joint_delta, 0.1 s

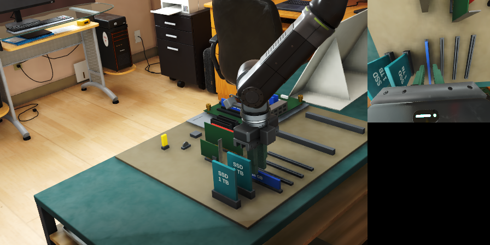R joints -37 34 103 0 43 37, 426 194 55, 0 0 -100, -1 -100 0, 20. Torso joints 475. Base. Camera -230 970 670, 69 -58 -43, -68 -73 -10

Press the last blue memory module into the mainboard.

R500516504500480500500 B500500500
